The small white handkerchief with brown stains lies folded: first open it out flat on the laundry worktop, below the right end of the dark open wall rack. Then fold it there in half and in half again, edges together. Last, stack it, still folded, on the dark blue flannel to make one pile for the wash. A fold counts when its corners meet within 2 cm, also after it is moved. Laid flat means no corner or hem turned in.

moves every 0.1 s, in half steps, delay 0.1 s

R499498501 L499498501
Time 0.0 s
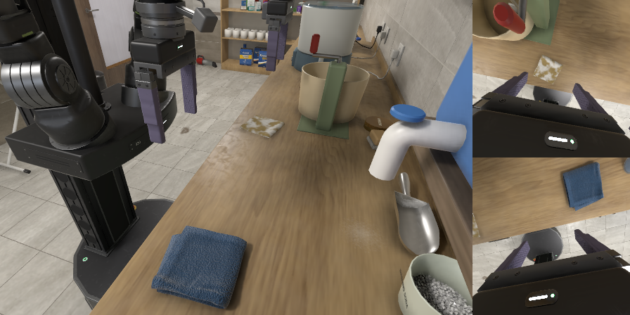C535 R473559358500600500468500405110e393474380 L528552437500600500468500405110e452479474

E505490
E516468
E527445
E532435
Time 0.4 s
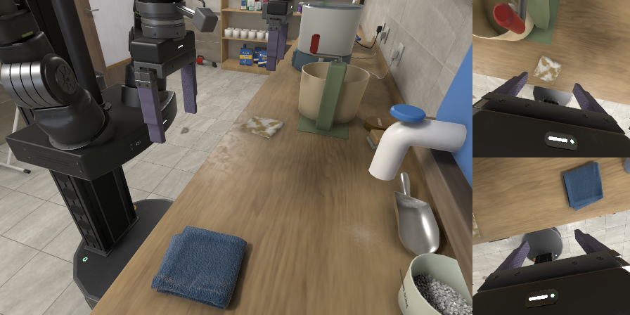C535 R473559358500600500468500405110e393475379 L528552437500600500468500405110e452479474

E526447
hold
hold
hold
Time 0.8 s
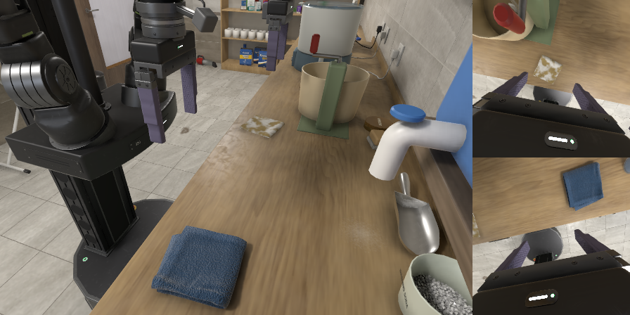C535 R473559358500600500468500405110e393475379 L528552437500600500468500405110e452479474

hold
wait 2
L497504502499500498491
L493530507498498497500
L489556515498494494483
